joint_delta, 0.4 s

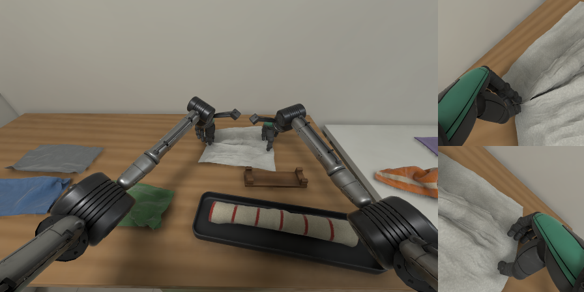R joints 54 18 -31 64 23 -67 19, 684 -196 875, 1 0 -100, 100 0 1, 50, tips 15 14 124, 21 79 125, 4 80 125, -13 80 122, -28 82 110. L joints 62 3 -43 55 16 -69 35, 682 38 892, 0 1 -100, -100 0 0, 0, tips 16 -34 125, 26 -46 124, 5 -49 126, -13 -47 122, -28 -49 110. Torso joints 274. Base. Head 0 35. Camera 128 0 1337, 76 0 -65, 0 -100 0

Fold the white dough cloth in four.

R497500499497498506501501t501500500i500499500m500500500r500499500l500499500 L490504498509495504505500t501473489i494511494m500507496r500500500l500500500 B500500500 E500500
